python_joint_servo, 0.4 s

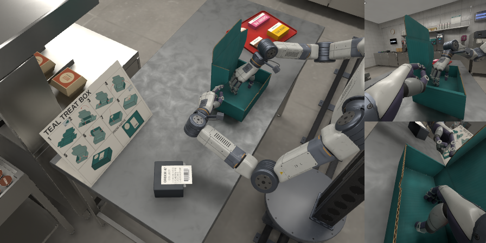R joints 36 27 -44 102 52 -71 -12, 522 -51 857, 1 0 -100, 52 86 1, 67, tips 15 6 124, 21 88 125, 4 88 125, -12 88 122, -27 91 109. L joints 31 25 -13 76 103 -82 -38, 547 134 938, -29 -69 -66, -56 68 -47, 0, tips 33 -78 94, 30 -112 120, 6 -40 64, -10 -37 59, -22 -38 54. Torso joints 709. Base. Camera 229 964 2010, 31 -50 -81, -85 -53 0
right.servo_j([0.622, 0.470, -0.772, 1.776, 0.906, -1.242, -0.201])
right.gripper.move(0.067)
right.move_thumb(0.015, 0.006, 0.124)
right.move_index(0.021, 0.088, 0.125)
right.move_middle(0.004, 0.088, 0.125)
right.move_ring(-0.012, 0.088, 0.122)
right.move_little(-0.027, 0.091, 0.109)
left.servo_j([0.534, 0.444, -0.230, 1.335, 1.798, -1.430, -0.655])
left.gripper.move(0.000)
left.move_thumb(0.033, -0.078, 0.094)
left.move_index(0.030, -0.112, 0.120)
left.move_middle(0.006, -0.040, 0.064)
left.move_ring(-0.010, -0.037, 0.059)
left.move_little(-0.022, -0.038, 0.054)
torso.move(0.709)
base.move(0.000, 0.000, 0.000)

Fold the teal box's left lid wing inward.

right.servo_j([0.610, 0.469, -0.777, 1.759, 0.905, -1.227, -0.212])
right.gripper.move(0.069)
right.move_thumb(0.016, 0.007, 0.125)
right.move_middle(0.004, 0.093, 0.126)
right.move_little(-0.028, 0.091, 0.109)
left.servo_j([0.431, 0.520, -0.167, 1.465, 1.848, -1.451, -0.620])
left.move_thumb(0.033, -0.078, 0.095)
left.move_index(0.029, -0.111, 0.122)
left.move_ring(-0.010, -0.038, 0.059)
left.move_little(-0.022, -0.038, 0.055)
